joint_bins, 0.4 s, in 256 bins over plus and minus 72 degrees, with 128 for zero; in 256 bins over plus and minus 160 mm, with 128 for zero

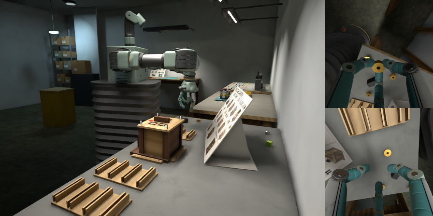R joints 91 22 -96 117 -123 102 122, 398 -45 131, 0 0 -100, -53 85 0, 44, tips 0 -30 147, 26 15 147, -26 15 146. L joints 79 52 -84 132 -134 113 82, 370 220 115, 0 0 -100, 76 64 0, 20, tips 0 17 145, 16 -9 146, -16 -9 147. Torso joints 416. Base. Camera 471 -1242 387, -19 96 -22, 98 19 1

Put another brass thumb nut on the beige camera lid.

119 100 126 89 126 123 124 79 128 128 128 128 128 128 128 128 128 128 128 128 128 128 128 128 10 128 128 128 128 128 128 128 128 128 128 128 128 128
